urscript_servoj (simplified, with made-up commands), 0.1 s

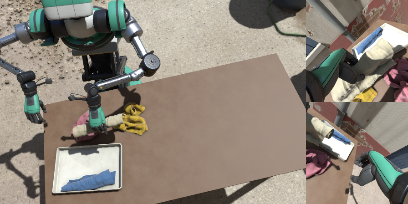R joints 101 74 -88 129 55 -68 61, 502 -229 995, 14 0 -99, 99 1 14, 40, tips 15 19 124, 21 74 125, 4 74 125, -13 74 122, -28 77 109. L joints 78 29 -64 100 39 -88 59, 585 55 975, 7 0 -100, -100 0 -7, 26, tips 19 -15 125, 20 -58 126, 3 -54 127, -12 -52 122, -28 -88 109. Torso joints 229. Base. Camera 1022 385 2154, -42 -3 -91, 7 100 -7
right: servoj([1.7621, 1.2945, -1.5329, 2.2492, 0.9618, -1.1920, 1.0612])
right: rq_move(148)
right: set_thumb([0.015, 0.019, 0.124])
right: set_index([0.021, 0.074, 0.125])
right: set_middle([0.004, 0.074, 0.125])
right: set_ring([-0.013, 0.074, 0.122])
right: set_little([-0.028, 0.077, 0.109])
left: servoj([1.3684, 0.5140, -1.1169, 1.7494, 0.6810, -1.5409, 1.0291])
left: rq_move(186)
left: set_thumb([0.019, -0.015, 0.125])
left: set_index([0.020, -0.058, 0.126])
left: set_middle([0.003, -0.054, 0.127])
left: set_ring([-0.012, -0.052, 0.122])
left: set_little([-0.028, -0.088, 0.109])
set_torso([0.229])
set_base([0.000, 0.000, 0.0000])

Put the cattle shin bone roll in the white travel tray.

right: servoj([1.7628, 1.2981, -1.5322, 2.2538, 0.9618, -1.1926, 1.0619])
right: rq_move(149)
right: set_middle([0.004, 0.075, 0.125])
right: set_ring([-0.013, 0.075, 0.121])
left: servoj([1.3692, 0.5149, -1.1159, 1.7539, 0.6817, -1.5444, 1.0306])
left: rq_move(226)
left: set_thumb([0.017, -0.043, 0.119])
left: set_index([0.020, -0.044, 0.121])
left: set_middle([0.004, -0.044, 0.122])
left: set_ring([-0.012, -0.049, 0.121])
left: set_little([-0.028, -0.090, 0.109])
set_base([0.000, -0.001, 0.0003])
